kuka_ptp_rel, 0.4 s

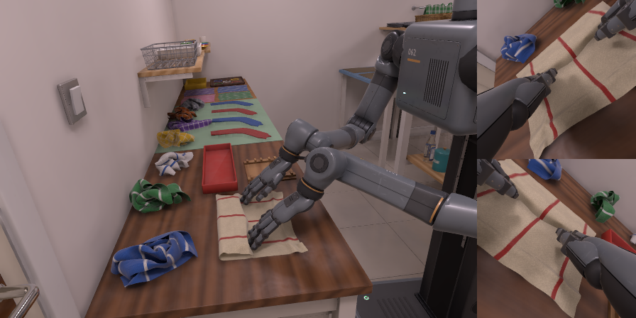R joints 14 14 -42 105 -2 -84 47, 511 -44 806, -12 -1 -99, 99 2 -12, 28, tips 58 103 74, 33 142 96, 6 153 101, -22 144 97. L joints 11 34 -40 115 10 -80 52, 505 139 808, -12 0 -99, -99 -3 12, 29, tips 58 -103 74, 34 -144 95, 6 -152 101, -22 -144 97. Torso joints 662. Base. Camera 632 783 1325, -1 -91 -41, -100 5 -8

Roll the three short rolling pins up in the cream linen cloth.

R: PTP_REL {A1 1.06, A2 -0.29, A3 0.51, A4 -1.35, A5 0.62, A6 0.38, A7 -0.30}
R: GRIP(28.6)
L: PTP_REL {A1 0.95, A2 -0.36, A3 0.18, A4 -1.37, A5 0.53, A6 0.38, A7 -0.36}
L: GRIP(28.5)
